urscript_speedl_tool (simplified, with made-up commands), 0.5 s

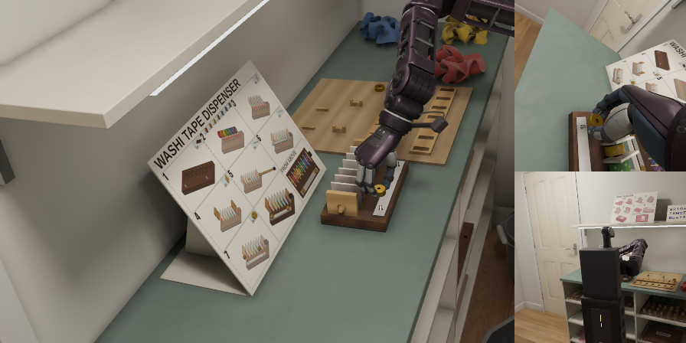R 137 704 1016, 0 100 2, -87 1 -49, 19, tips 13 23 105, 20 54 106, 5 55 105, -8 36 47, -18 35 42. Base. Camera 785, -7 53 85, 99 14 0

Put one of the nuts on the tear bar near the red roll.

speedl(in_tool([-0.001, 0.000, 0.037, 0.00, 0.00, 0.00]), a=5)
rq_move(242)
set_thumb([0.000, 0.000, 0.000])
set_index([0.000, 0.000, 0.000])
set_middle([0.000, 0.000, 0.000])
set_ring([0.000, 0.000, 0.000])
set_little([0.000, 0.000, 0.000])
set_base([0.000, 0.000, 0.000])
